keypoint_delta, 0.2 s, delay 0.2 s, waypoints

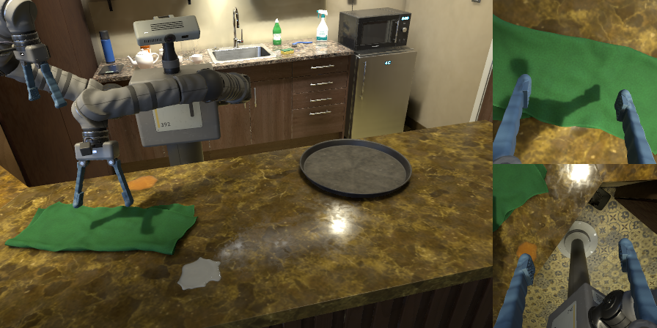R -613 356 1037, 0 100 0, -84 0 55, 124. L -412 562 790, -1 94 -35, -100 0 3, 124. Camera 645, -3 51 86, 100 5 0

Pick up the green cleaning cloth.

R500500500500500500500500500 L491507491499496494499497491
